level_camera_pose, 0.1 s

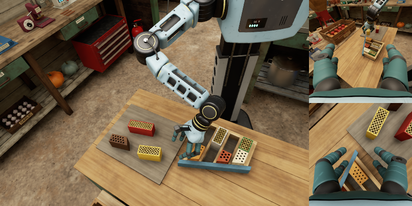R 19 694 350, -47 87 -14, -29 0 96, 61, tips 19 -39 131, 19 39 131, -19 39 131, -19 -39 131. L 494 484 301, -93 36 -5, -1 12 99, 112, tips 19 66 131, 19 -66 131, -19 -66 131, -19 66 131. Base. Camera 824, -10 76 64, 99 13 0
R505673338453587486471500596061t500500500i500500500m500500500r500500500 L623621325407536495499512599112t500500500i500500500m500500500r500500500 B500500500

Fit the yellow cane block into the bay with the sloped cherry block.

R488674341450586496492500600062
